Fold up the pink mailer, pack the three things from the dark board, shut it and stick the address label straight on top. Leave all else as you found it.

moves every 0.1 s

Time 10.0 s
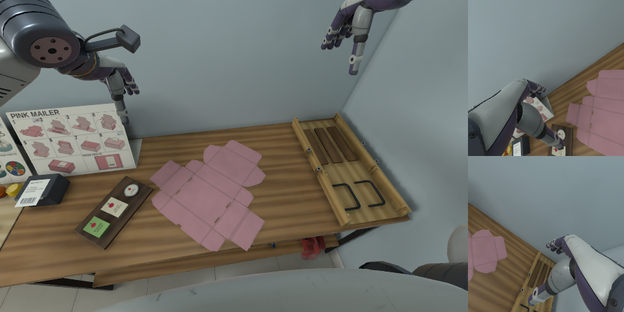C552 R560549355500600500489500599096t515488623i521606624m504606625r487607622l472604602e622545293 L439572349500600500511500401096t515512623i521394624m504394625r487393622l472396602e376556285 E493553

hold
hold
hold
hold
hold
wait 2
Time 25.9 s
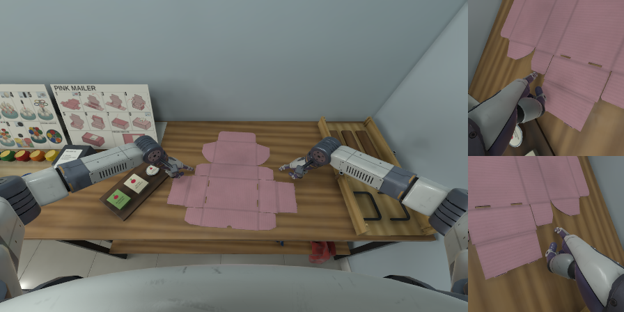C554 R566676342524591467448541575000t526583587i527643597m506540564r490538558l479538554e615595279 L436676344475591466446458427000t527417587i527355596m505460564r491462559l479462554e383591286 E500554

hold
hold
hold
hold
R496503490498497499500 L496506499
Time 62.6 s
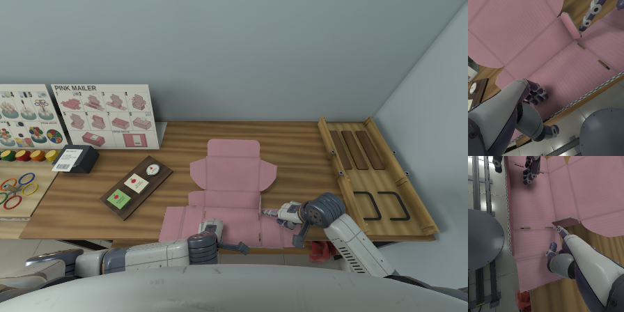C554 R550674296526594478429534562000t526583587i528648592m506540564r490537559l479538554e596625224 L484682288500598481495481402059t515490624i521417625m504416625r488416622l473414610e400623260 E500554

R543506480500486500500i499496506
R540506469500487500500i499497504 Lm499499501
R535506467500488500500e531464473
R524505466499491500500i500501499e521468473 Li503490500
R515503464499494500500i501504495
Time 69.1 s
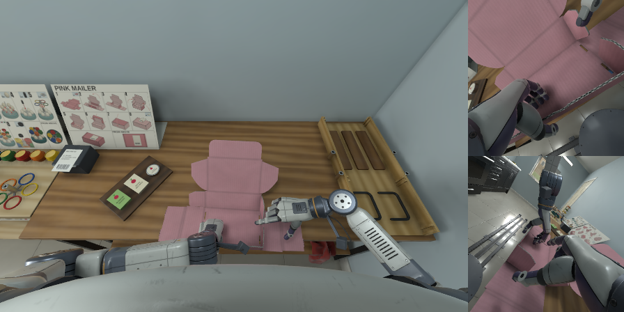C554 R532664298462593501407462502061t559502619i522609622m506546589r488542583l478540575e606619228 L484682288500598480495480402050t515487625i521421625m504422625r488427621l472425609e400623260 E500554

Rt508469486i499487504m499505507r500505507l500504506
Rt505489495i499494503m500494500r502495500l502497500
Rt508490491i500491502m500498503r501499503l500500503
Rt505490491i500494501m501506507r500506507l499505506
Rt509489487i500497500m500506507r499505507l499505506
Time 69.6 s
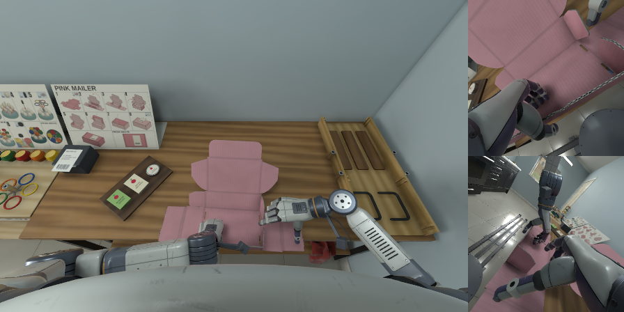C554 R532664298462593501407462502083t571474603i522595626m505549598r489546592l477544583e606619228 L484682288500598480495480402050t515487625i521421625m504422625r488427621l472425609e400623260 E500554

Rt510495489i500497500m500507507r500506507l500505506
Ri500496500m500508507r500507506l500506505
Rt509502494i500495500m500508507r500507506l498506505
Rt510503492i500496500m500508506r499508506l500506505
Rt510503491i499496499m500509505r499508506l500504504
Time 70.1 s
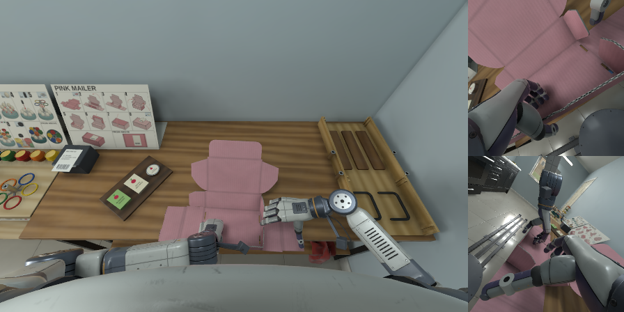C554 R532664298462593501407462502085t587475590i522589626m505561608r488556602l476552591e606619228 L484682288500598480495480402050t515487625i521421625m504422625r488427621l472425609e400623260 E500554

Rt509502491i499496499m500509505r500509505l501503503
Ri500496500m499509505r500509505l500503503
Rt505502496i500497500m499506504r500507504l500502503
Rt506502495m500505504r500505504l500502503
Rm500494502r499494502l500495501
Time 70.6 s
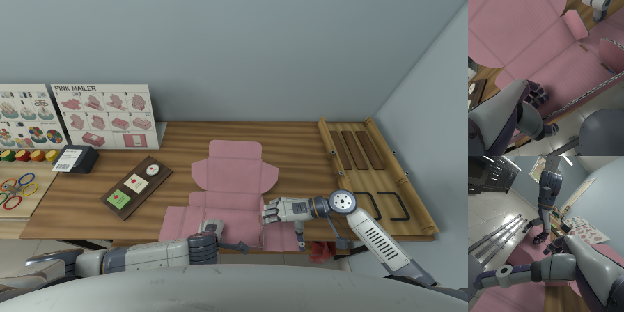C554 R532664298462593501407462502080t599483583i521584626m504572616r488568610l477556596e606619228 L484682288500598480495480402050t515487625i521421625m504422625r488427621l472425609e400623260 E500554

Rt508501489m500503503r500498503l499501503
Rt507498486m500505503r500505503l500504503
Rt507497485m500508503r500509503l500506503
Rt506498486m500505503r500508503l500505503
Rt505501489m500504503r500505503
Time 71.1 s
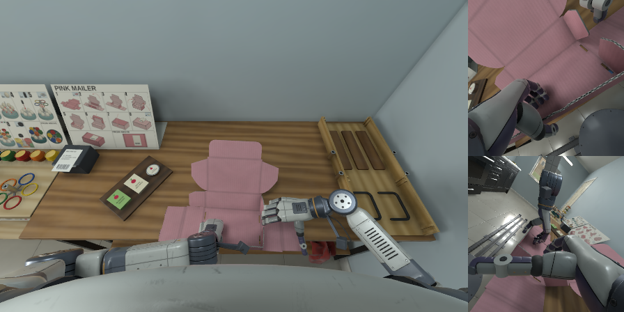C554 R532664298462593501407462502078t611488566i521584626m504578621r488573615l476560601e606619228 L484682288500598480495480402050t515487625i521421625m504422625r488427621l472425609e400623260 E500554

Rt505502488m500503503l500503502
Rt505502488m500503503r500503502l500503502
Rt504504490m500503503r500503502
Rt503503490m500504502r500503502l500502502
Rt503502490r500503502l500502502
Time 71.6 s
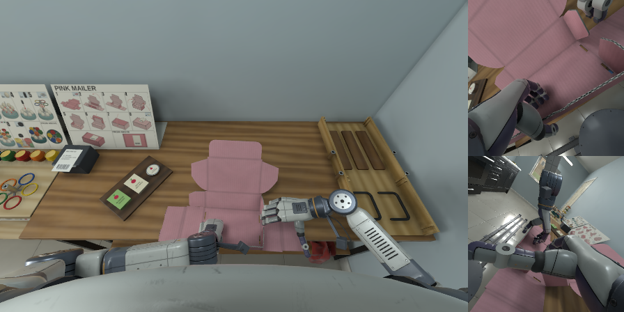C554 R532664298462593501407462502076t617493549i521584626m504583625r488578618l477565604e606619228 L484682288500598480495480402050t515487625i521421625m504422625r488427621l472425609e400623260 E500554

Rr500503502l499503502
Rt502502493r500503502l500504502
R498502502t502504488r500504502l502504502
R486508510500502503500t502504487r500504502l502504501 L498507496495501502500
R472515518500503506500l502504501 L498507496494502502500
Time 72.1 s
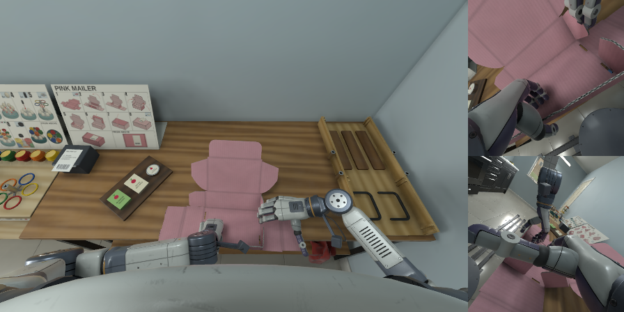C554 R528666301459591501409459503069t622500533i521584626m504584625r488584622l473571607e604620229 L484682288500598479494479402050t515487625i521421625m504422625r488427621l472425609e400623260 E500554

R468518520500503506500l502504501 L498507496494502502500
R472518517500503505500l502504501 L497507496494502501500e500499507
R482519511501502504500l501504501 L497507496494502501500e500498507
R489522506l501504501 L498507496493502502500t500499500
R494526503l501504501 L498507496493502502500
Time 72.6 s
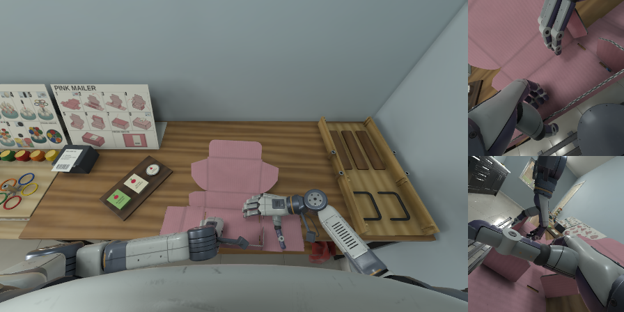C554 R517677307453588503412453506068t622501531i521584626m504584625r488585622l473578609e592628235 L484682289499596474491474404050t515487625i521421624m504422625r488427621l472425609e400622263 E500554

R496529501l501505500 L497507495494502502500
R497523498l500506500 L497507495495502502500
R499513494l500506500
R500506490l500504500
R500504488
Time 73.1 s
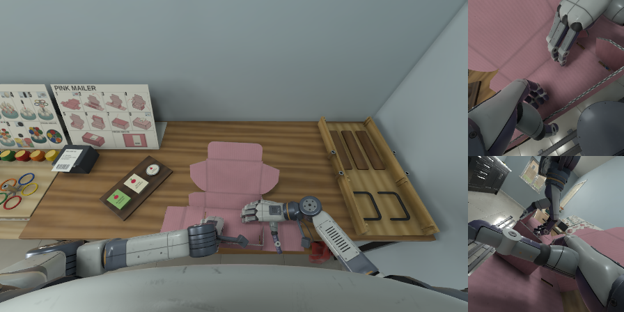C554 R516685305453588504412453506068t622501531i521584626m504584625r488585622l472586610e588630234 L484681289498596472490472405050t515487625i521421625m504422625r488427621l472425609e400622264 E500554

R499505487l500502499
R499505487l500503499
R499505487l500501500
R499506487l500499500
R500507487l499500500
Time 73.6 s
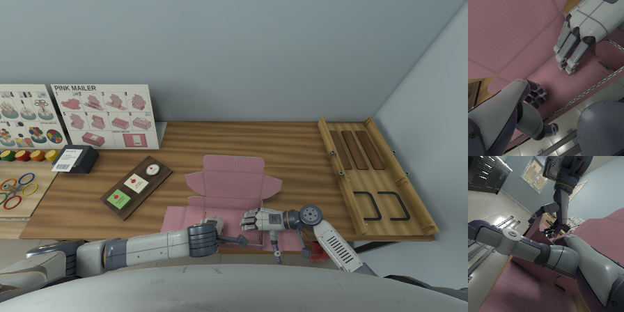C554 R516687298454588505412453506068t622501531i521584626m504584625r488585622l472587609e589629228 L484681289498596472490472405050t515487625i521421625m504422625r488427621l472425609e400622264 E500554

R500507488l500501500
R500508491l500499500
R499509494l501500500
Rl500501500
R500507497m501498501l501500500
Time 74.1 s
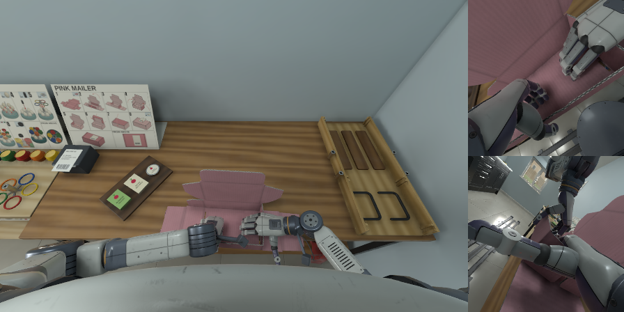C554 R515689295453588506412453506069t622501531i521584625m504586625r488585622l472589609e588629225 L484682289498596472490472405050t515487625i521421625m504422625r488427621l472425609e400622264 E500554

Rm501496501l500501500
Ri502500500m501495502l499502499
Rm502494502l500502500 L498508494497501501500
Ri502499499m502493501 L497510493504500501500t500501500i500499501m500498501r499496501l500497500
Ri500499500m502492501 L497511491510500500500t500505500i500495501m500493501r499490501l500493501
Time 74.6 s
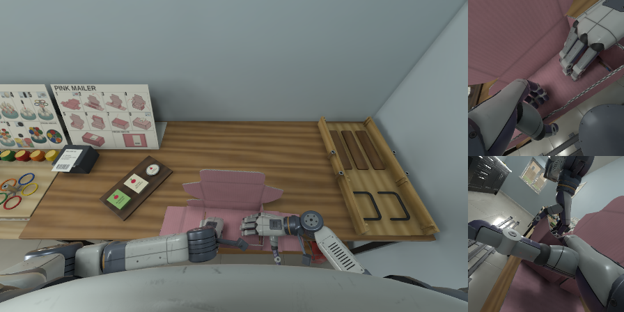C554 R516688295452588506413452506069t622501531i523584625m504585626r488585622l472589609e588629225 L484682289499598479490479403050t515487625i521422625m504422625r487425622l472423610e399622263 E500554

Ri499500500m502491500l499503499 L497510490513500500500t500507500i500491501m500491501r500487500l500486500
Rm502491499 L497506492513500500500i500491501m500490501r500489500l501491500
Rm502491498 L498487496509501500500i500491500m500491500l501496499
L498465501505501500500i499493500m499493500l500498499e495496503
Rm502491498 L498457502503501500500i500499500m500499500e496495508
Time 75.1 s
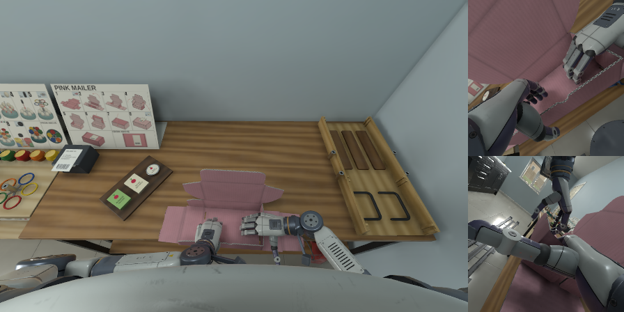C554 R515688295452588506413452506068t622501531i522584625m505584625r488585622l471592608e588629225 L483673287500600498489498401069t515494625i521410625m504410625r487412622l473414610e397622257 E500554

Rm501492498 L496462502502502501500i500502500e495494507
Rm500493499 L491474503500506502500m500502500e488489507
Rm499493500 L485485506499510502500e480482509
R501507498498499499500i499500500m499493501 L478493509498513503500
Rm499494502 L475497510497515503500
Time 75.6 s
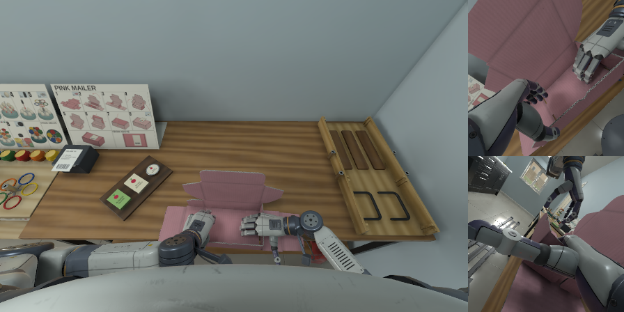C554 R515688295452588505413452506068t622501531i521584625m504584625r488585622l471592608e588629225 L475663290496600497473496404067t515494625i521412625m504412625r487412622l473414610e388614261 E500554

R501507499498499499500 L474498511496517503500
Rm500495502 L474498511496517503500
Rm501496502 L473498511496516503500
R500508499499499498500 L473498510496516503500
Rm502497501 L473499510497517503500
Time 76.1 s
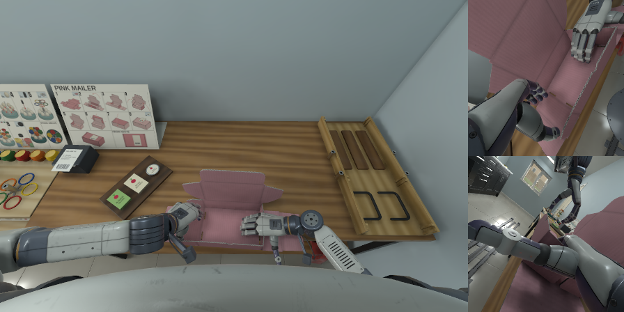C554 R516688295451587504413451505068t622501531i521584625m504584626r488585622l471592608e588629226 L461662295488599493445488417067t515494625i521412625m504412625r487412622l473414610e373596264 E500554

R500508498498499498500m502497500 L473499511497517503500
R500508498m502498499 L473498511496516503500
Rm501498498 L474498510496516503500
R500507498498498498500 L474498510497516503500
R500507498m500497499 L474498510497516503500
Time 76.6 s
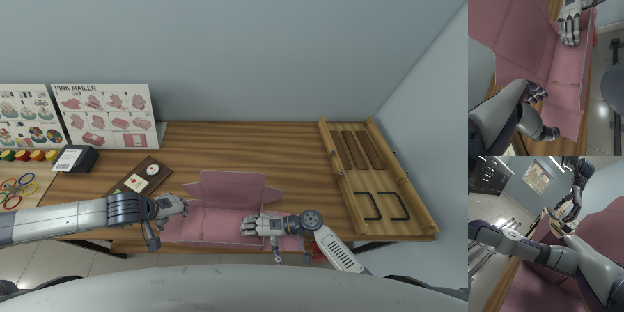C554 R516688295453588504412452504069t622501531i520584625m505585624r488585622l471592608e589629226 L446660300480598492424480439067t515494625i521412625m504412625r487412622l473414610e365580263 E500554

Ri501500500m500496500 L474499510496516503500e493477501
Ri502500501m499496502 L474499511496517504500
Rm499494502 L474498511497517504500
Rm499494502 L474498510497517503500
R501508499498499499500i500498500m500494502 L474498509496516503500
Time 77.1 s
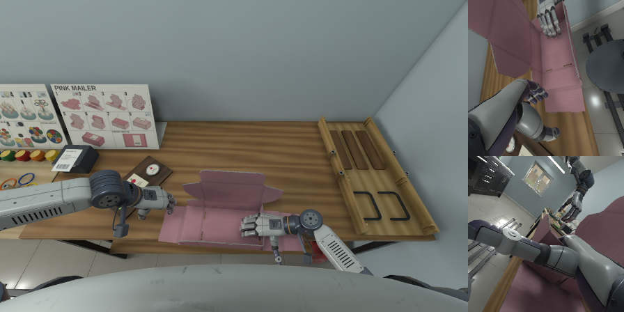C554 R515688294452588503412452503069t622501531i522585626m503584625r488585622l471592608e589629226 L432659306472596494410471466067t515494625i521412625m504412625r487412622l473414610e362570263 E500554

Ri499498499 L473499510496516503500
Ri499499499 L473499510496517503500
R500508499499499498500i499501500m502495501 L475499510497516503500
Rm502495500 L485499507498510502500
hold
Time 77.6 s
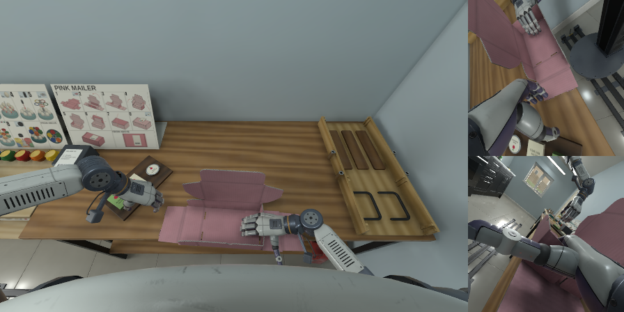C554 R516688295451587503413451502069t622501531i521584626m504584626r488585622l471592608e589629226 L421658310466594496406466490067t515494625i521412625m504412625r487412622l473414610e361567263 E500554

R500508498m502495499 L499500501
hold
Rm501495499 Lt500493500i500494500m500508500r500507500l497496499
Rm500494499 Lt500477500i500492500m500508501r499511500l495502501
Ri500499499 Lt498478500i501487498m499509500r498513499l498512503
Rm499494501 Lt501471494i502487497m500513497r499513498l499512502
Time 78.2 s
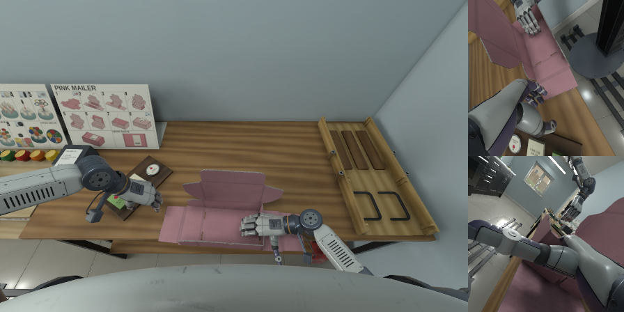C554 R516688295452588504412452502069t622501531i521584625m504584624r488585622l471592608e589629226 L420658310466594496406466490049t514476625i521403625m504420626r486423622l469417611e361567263 E500554

Lt504470490i502487497m501512497r500512497l499512502
Ri501500500m500494502 Lt506471487i502487496m501512496r501512497l501512500
Rm500494502 Lt506474483i502488495m501512495r501512496l502512500
Ri500501500m501494502 Lt506477481i501488495m500511495r501511495l504511499
Lt505481481i501489494m500511494r502511495l504511498
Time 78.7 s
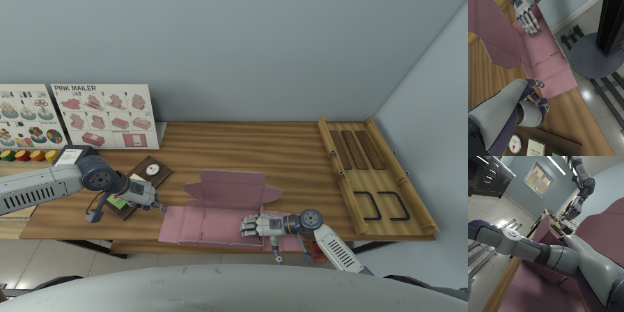C554 R516688294452587503413451502068t622501531i522584625m503584626r488585622l471592608e589629227 L420658310466594496406466490006t522433604i524382618m505441619r487443616l471438612e361567263 E500554

Rm502495501 Lt504486485i501491495m500510494r502510494l504510498
Ri500500501m502494500 Lt503490489i501494496m500510493r501510494l504510497
Rm502494499 Lt502494495i500495496m500509493r501509493l504510496
Rm501494498 Lt500497497i500495496m501509492r501509493l503510496
Rm501495498 Lt503500499i500495496m500508492r501508492l505509496
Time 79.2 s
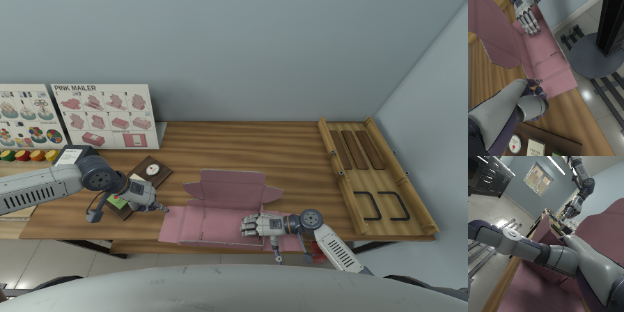C554 R516688295452587504413452502069t622501531i521584626m505584625r488585622l471592608e589629226 L420658310466594496406466490000t527417588i525372613m505456608r489458606l475454608e361567263 E500554

Rm500495498 Lm500508491r501508492l506508495
Ri500500499 Lt504501500i501495496m500507491r501507492l507506496
Ri499499499m499494501 Lt504500500m500506491r501507491l507505496
Rm499494502 L500501501i501496496m500506491r501506491l506505496
L500509515500503500500t503500500i500496496m500505491r501505491
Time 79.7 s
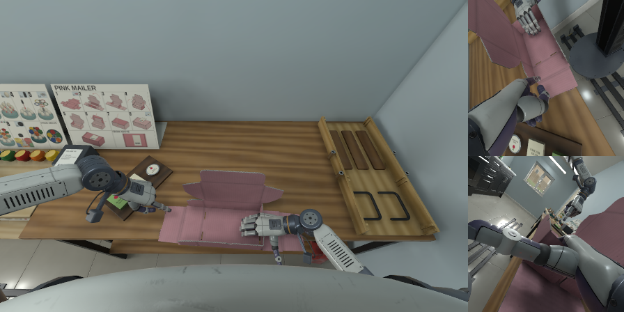C554 R516688294452588503412452502068t622501531i520584625m504584624r488585622l471592608e589629227 L420658310466594496406466490000t533417588i526366608m505468593r491470592l478463603e361567263 E500554

Rm500494502 L500519533500507500500t499500500i500496496m500505491r501505491l504502497
Rm501494502 L500526544500508500500t496500500m501503492r501504491l504501498
Rm502494502 L501529547500507500500i500496496m501501494r500503492l504500498e522520537
L503529541500506500500t497500500i500496496m500499496r500501494l503500498
R500508499498500498500i501501501m502495501 L506525534500504501500t497500500i501496496m500499497r500500496l503500498
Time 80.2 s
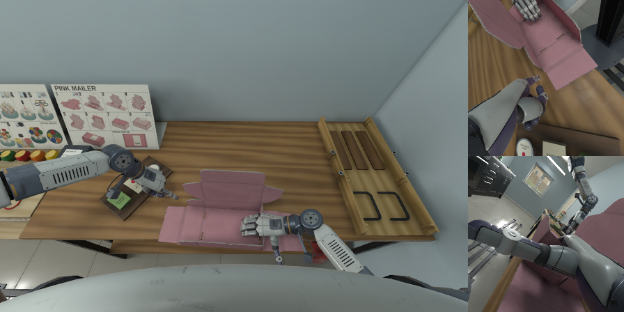C554 R516688294451587503413451502068t622501531i520584625m504584626r488585622l471592608e589629226 L421672330466594500406466501000t530417588i526364605m506472581r492476578l482467599e371577279 E500554

Rm501495500 L511520523500503501500i501496496m500499497r500499496l503500498
Rm501495498 L516512512501502500500i501496496m500499497r500499497l503500498
Rm500495498 L527508502501502500500i500496496m500498497r500498497l503500498
Rm499495498 L538507495501502500500t499500500i500496496m500498497r500498497l503500497
L527505483500497500500i500496496m500498497r500498497
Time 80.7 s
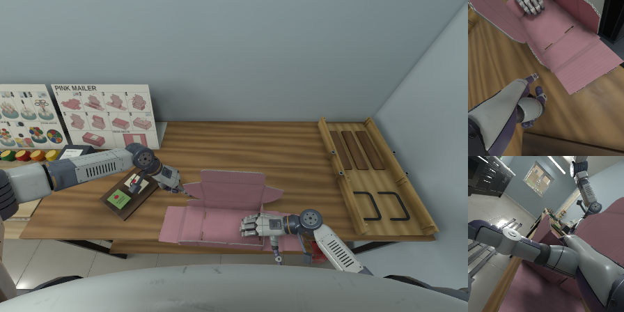C554 R516689295452588503412452503069t622501531i521585626m504584624r488585622l471592608e589629227 L433679335466594502406466505000t527417588i526358599m506469576r492474572l483468595e380584288 E500554

Ri500499499m499495500 L503501469500490500500i500496496m500498497r499498497l503500497e486495485
Rm499495502 L491499464500486500500m500498496r499498497l503501497
Ri499498499m500494502 L495499467500486499500m500498497r499498497l503501497
Rm501494502 L502500467500486499500i500501502m500498497r500498497l503501497
Rm501495502 L505500465500485500500i501503503m500498497r500498497l503500497
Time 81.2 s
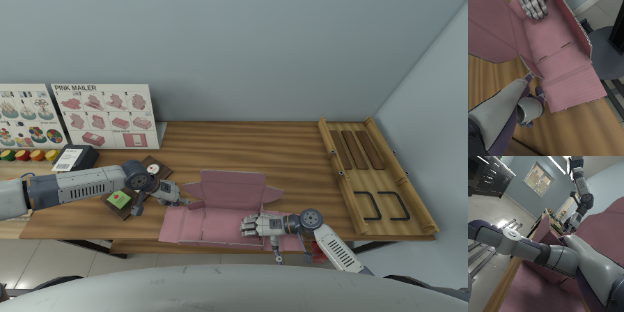C554 R516688294452588503412452502068t622501531i520583624m504584625r488585622l471592608e589629227 L434678318466594495407466484000t526417588i526355595m506466571r491470566l485470592e372581278 E500554

R501508499i501501501m502495502 L509500467499485500500i503503503m500498497r500498497l503500497
L512500473499486500500i505501500m500498497r500498498l502500497
L517500477500485500500i506500499m500497498r500497498l502500497
Rm501494500 L520500477500484500500i505498498m500497498r499497498l502500497
Rm500494499 L522501479500485500500i503497497m500497498r499497498l502501496
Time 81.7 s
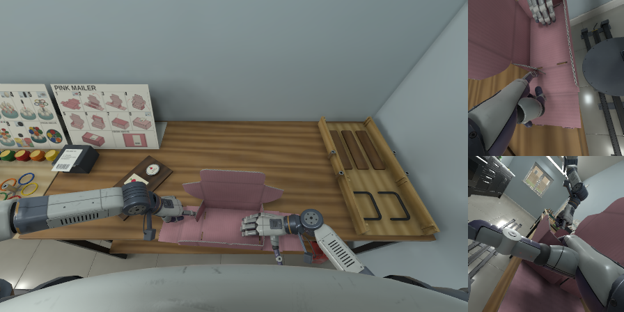C554 R516688294451587503413451503069t622501531i521584625m505585626r488585622l471592608e589629226 L441678302469594485416466458000t526417588i529358598m506462566r491466562l486470588e370584271 E500554

Rm500494498 L522502484500486500500i500498498m500498498r499497498l502501496
Rm499494498 L523502490500486500500i497498498r500497498l502501496
L526503492500485500500i494498498l502500496
Rm500494499 L527504495500485500500i493499499l502500496
Ri499500500m501494501 L524504497500486500500i494499499l501500496e515518506
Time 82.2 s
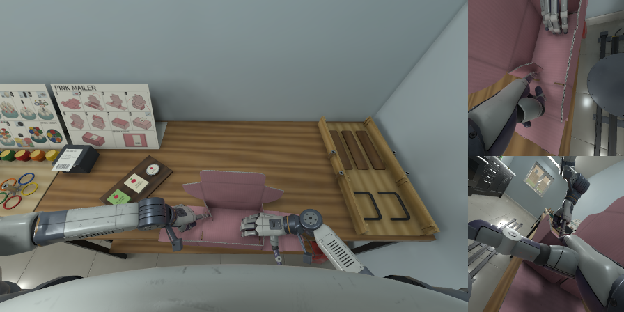C554 R516688294452588503412452503069t622501531i521584625m503584624r488585622l471592608e589629227 L454679295475594477431466436000t526417588i524355596m506460564r490462558l487471583e375595270 E500554

Rm501494502 L524504505500487500500i499497496l502500496
L528504513500485500500i504497496l502500496
Rm502494502 L522503513499489500500i510497496l502500496
Li510497496l502500496
Ri501500500 L492499498500504500500i509498496l502500496
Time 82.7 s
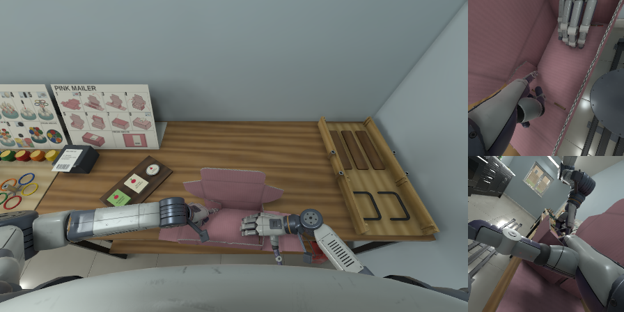C554 R516688295452588503412452503069t622501531i520584625m504585626r488585622l471592608e589629227 L465681298480594472445465424000t526417588i531355595m506460564r490461557l486471580e383603274 E500554

L476497489501512500500i503497495l502500496
Rm501493500 L465496487500515500500i496499499l502500496
Rm501492499 L461495492500514500500i490501502l502500496
Rm500492498 L461496503500513500500i492504505l502500496
L463497512500512499500i497504505l502500496
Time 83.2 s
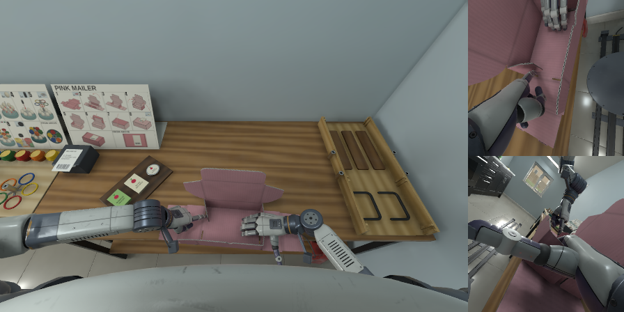C554 R516688295452587503413452503069t622501531i521584625m504584625r488585622l471592608e589629227 L448679295474594479428466439000t526417588i526354594m506460564r491461557l485471577e371590268 E500554

Rm500493498 L460497505499513500500l502500496
Rm501493499 L455497489499514500500l502500496
Ri499500500 L456498479500514500500l502500496
Rm502493501 L462499477500512500500l501500496
Rm502493502 L473499474500509500500
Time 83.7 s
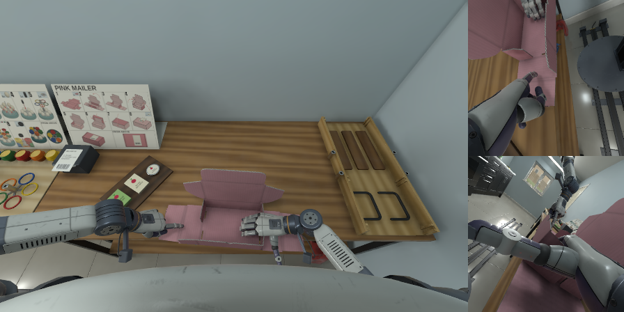C554 R516688295452588503412452503069t622501531i521584625m504584624r488585622l471592608e589629227 L426677290470594485416466458000t526417588i526357597m506460564r491462558l484472572e362574258 E500554

Rm502494502 L483500469499506500500l500499497
Rm502495502 L491501463499505500500l500499497
Ri501500500 L495502459500504501500l500499497
Rm501494501 L502501468l500499497
Rm500493500 L509502483500501500500l500499497
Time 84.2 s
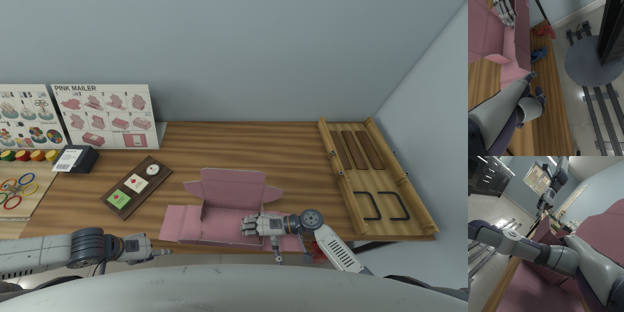C554 R516688295452587504413452503069t622501531i521584625m505585626r488585622l471592608e589629227 L421677272468594488413466466000t526417588i526357597m506460564r491462558l483471568e359568249 E500554

Rm500493499 L523503497l500499497
Rm500492498 L537503504l500499497e509527520
L532502506l500499497
Rm501493498 L514501504l500499497
Rm501493499 Ll500498497
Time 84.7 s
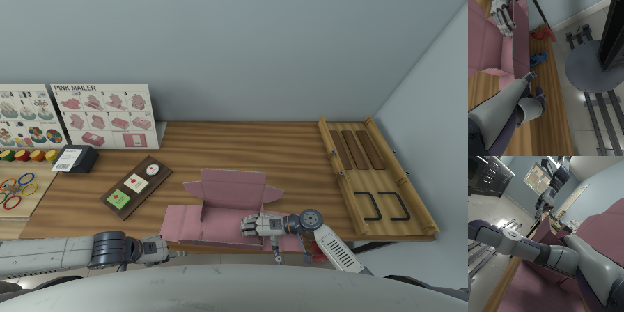C554 R515688294452588503412452503069t622501531i521584625m504584624r488585622l471592608e589629226 L433678271468594488412466466000t526417588i526357597m506460564r491462558l481469563e362577255 E500554

Ll500498497
Ri499500500m502493501
Rm502493502 Ll500498497
Rm502494502 L499500505499502500500
Rm502494502 L494500519499506500500l500498498
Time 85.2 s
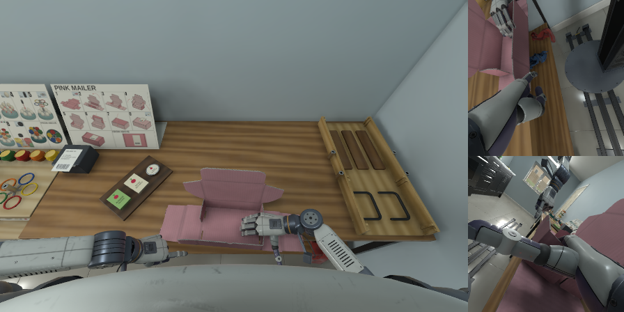C554 R516688295452588503412452503069t622501531i520584625m504585626r488585622l471592608e589629227 L433678272468594488412466467000t526417588i526357597m506460564r491462558l480466559e362576255 E500554

Rm501494502 L492500533500509500500l500498498
Ri501500500m501494501 L498500540500510500500l500498498
Rm500494500 L506501539500510500500l500498498
Rm500494499 L512500534500509500500l500498498
Rm500494498 L515500530500510500500i499499499
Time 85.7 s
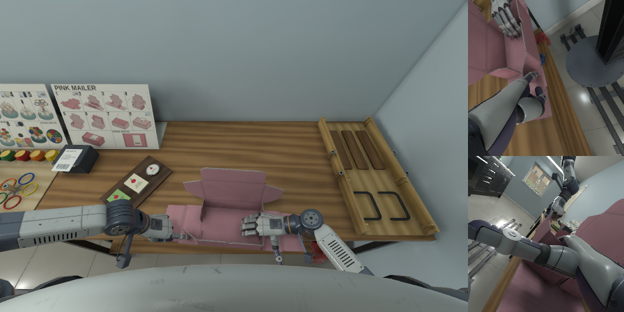C554 R516688295451587503413451503069t622501531i521584625m504585626r488585622l471592608e589629226 L434678290466594494408466483000t526417588i528358598m506460564r491462558l480463556e365578265 E500554

Rm500494498 L521500528500512500500i498498498l500499499
Rm500494498 L525500525500514500500i497497498
Rm501494499 L527500516500513502500i496497497
Ri499500500m501494501 L526500507500512504500i497497497
Rm502494502 L526500503501512504500i499497495
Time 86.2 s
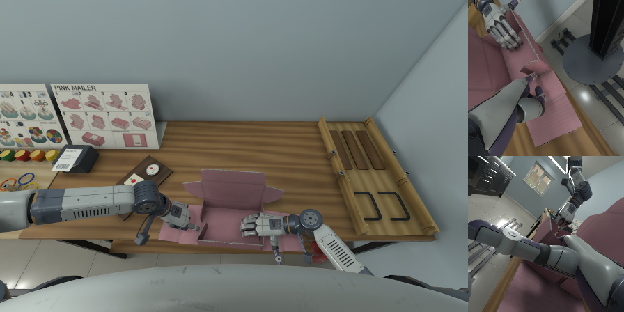C554 R516688294452588503412452503069t622501531i521584625m504584624r488585622l471592608e589629226 L446678300463593502407463506000t526417588i524356596m506460564r491462559l479463555e375585279 E500554

L525500498501511505500i502497496
Rm502494502 L524500486501508506500i506497496e520512518
Rm502494502 L522499479501505506500i508497496
Ri501500500 L512499486i509497496
Rm501494501 L500500499499500500500i506497495
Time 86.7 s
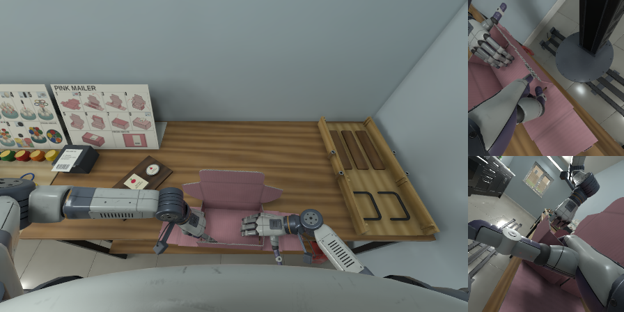C554 R516688294452587503413451503069t622501531i521584625m506585626r488585622l471592608e589629226 L456678295455589509412455516000t526417588i529354593m506460564r491462559l479463555e383591287 E500554

Rm499492499 L487502514499498496500i504497495
Rm497491498 L476502524499497493500i500500499
Rm496492498 L468502522498497491500i494502503
Rm496491498 L465503513498497490500i494505507
L465507501498495488500
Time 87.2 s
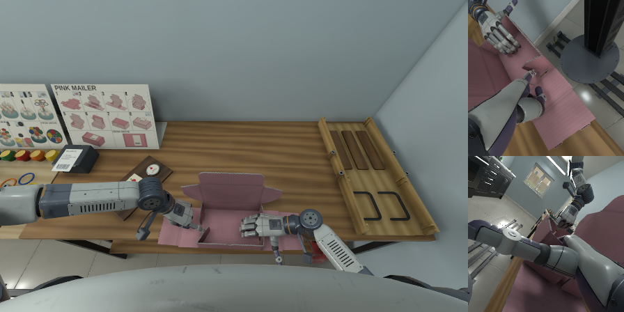C554 R515688294452588502413452502069t622501531i521584625m503584625r488585622l471592608e589629227 L445679303467594505407466513000t526417588i527354593m506460564r491462559l479463555e374584280 E500554

L465509493498494486500i499503504
Rm501492500 L464510489499494484500
Rm503492501 L463509488500494483500
Rm505493502 L464510487500493484500
Rm505494502 L468509485500491485500
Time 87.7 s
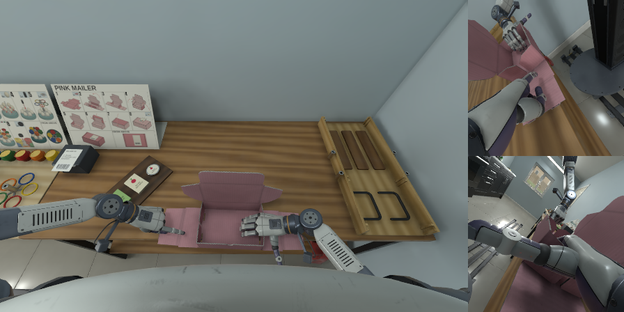C554 R516688294452588503412452502069t622501531i521584625m504584625r488585622l471592608e589629227 L426684297494600500400494502000t526417588i526357597m506460564r491462559l479463555e364576263 E500554

Rm504494502 L474509481501488487500
L479508476502486490500
Rm500493500 L484508474502484492500
Rm498492498 L487507476502484494500
Rm496493498 L491505482502488496500
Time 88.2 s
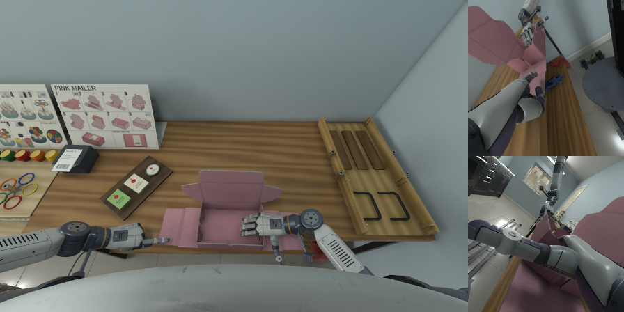C554 R516688295451587503413451503069t622501531i521584625m505585626r488585622l471592608e589629227 L416688285512599504404512476000t526417588i526357597m506460564r491462559l479463555e360574247 E500554

Rm496493498 L494503488501492497500
Rm497492498 L496503490501494497500
Rm499493499 L496504490501494497500
Rm501493500 L496504488500493497500
Ri499499500m503493501 L494503487500491497500
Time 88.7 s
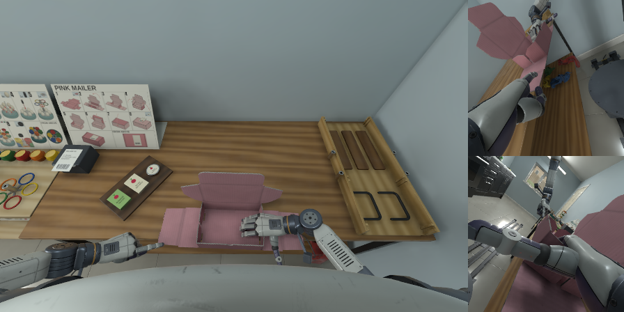C554 R516688294452588502412452502069t622501531i521584625m502584624r488585622l471592608e589629227 L413690279517598508409518463000t526417588i526357597m506460564r491462559l479463555e360576236 E500554

Rm505494502 L492504485501490497500
Rm505494502 L491505483501490497500
Rm504494502 L494503488501493498500
L497501496
Ri501500500m500493501
